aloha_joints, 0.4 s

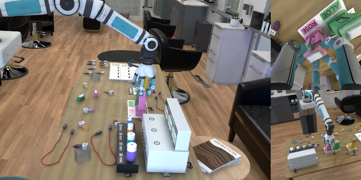R joints -3 72 47 0 63 7, 774 39 132, -3 0 -100, 100 -8 -3, 26, tips 0 -23 146, 30 -10 146, 12 17 146, -12 17 145, -30 -10 146. Torso joints 846. Camera 517 -1210 703, 16 90 -41, 99 -13 8
[-0.052, 1.250, 0.828, 0.005, 1.091, 0.127, 0.17, 0.000, -0.023, 0.146, 0.030, -0.010, 0.146, 0.012, 0.017, 0.146, -0.012, 0.017, 0.145, -0.030, -0.010, 0.146, 0.846]

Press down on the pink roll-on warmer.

[-0.053, 1.259, 0.823, 0.005, 1.088, 0.128, 0.07, 0.000, -0.012, 0.140, 0.016, -0.005, 0.140, 0.011, 0.006, 0.141, -0.013, 0.006, 0.141, -0.015, -0.006, 0.139, 0.846]
